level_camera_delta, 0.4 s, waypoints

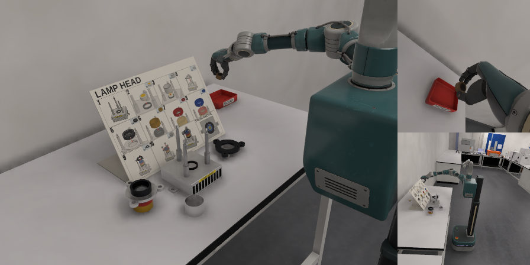R 66 496 1391, -5 93 36, -62 -31 72, 25, tips 14 26 124, 23 65 126, 6 67 125, -10 43 56, -22 42 51. Base. Camera 643, -2 48 88, 100 4 0

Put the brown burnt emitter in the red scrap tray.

R506572529503507502485t501511497i499495499m500494498r500499501l500500500 B500500500
